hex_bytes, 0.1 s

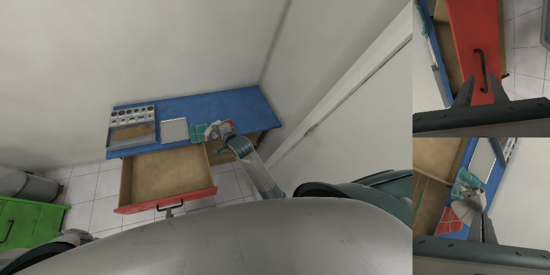R 43 631 452, -34 56 75, -34 -82 46, 4. L -193 878 66, -19 57 80, 13 82 -56, 38. Base. Head -12 58. Camera 1607, 0 85 53, 100 0 0

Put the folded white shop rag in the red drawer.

800800800800800800F317F07597ED7B57EF72DB12800800800800800
